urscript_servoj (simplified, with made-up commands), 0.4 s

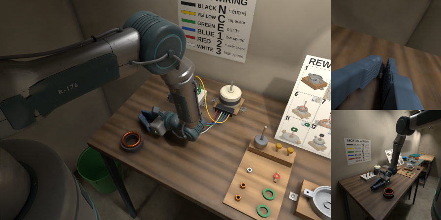R joints 10 87 82 75 72 7, 535 143 842, -3 94 -35, 100 5 6, 9. Torso joints 383. Camera 126 -402 1557, 48 50 -72, 65 -75 -8
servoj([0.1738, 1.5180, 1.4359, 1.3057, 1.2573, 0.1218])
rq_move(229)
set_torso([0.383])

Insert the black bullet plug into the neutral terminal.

servoj([0.1246, 1.3205, 1.5703, 1.2864, 1.0571, 0.1892])
rq_move(255)
